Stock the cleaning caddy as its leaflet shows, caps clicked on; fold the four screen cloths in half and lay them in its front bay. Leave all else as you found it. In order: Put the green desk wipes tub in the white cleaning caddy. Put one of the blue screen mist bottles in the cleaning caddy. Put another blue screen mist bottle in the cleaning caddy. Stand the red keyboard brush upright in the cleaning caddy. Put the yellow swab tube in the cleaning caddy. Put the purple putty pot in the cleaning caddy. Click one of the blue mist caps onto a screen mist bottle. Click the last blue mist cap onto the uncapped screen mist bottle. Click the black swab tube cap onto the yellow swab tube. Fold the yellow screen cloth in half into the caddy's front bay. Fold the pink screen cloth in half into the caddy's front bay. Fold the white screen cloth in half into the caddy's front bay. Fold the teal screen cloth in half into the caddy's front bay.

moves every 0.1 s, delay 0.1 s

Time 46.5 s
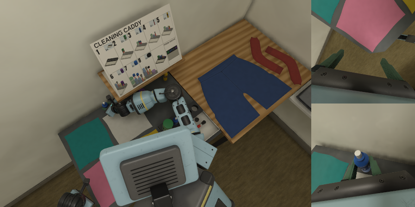C566 R419782369432564535545500589034e530722365 L416759233500600501586500449110e405723159

R538490480499494500500
R538492479499494500500
R538492479500494500500
R538491480500495500500
R538491482500494500500
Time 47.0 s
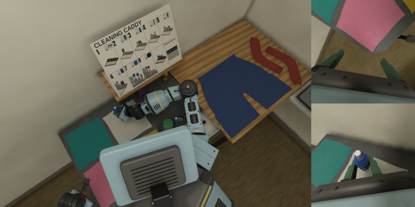C566 R439777359428564527536500593034e551720367 L416759234500600501586500449110e405723159

R540493487500491500500
R541494492500488500500
R542495497500486500500
R541496501500486500500
R541496503500485500500
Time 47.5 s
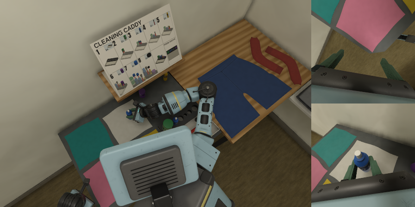C566 R461773354424564513517500599034e579724363 L416759234500600501586500449110e405723159

R541496503500485500500
R540496504500486500500
R540497504500486500500e540517474
R541497505500485500500
R543498506500485500500
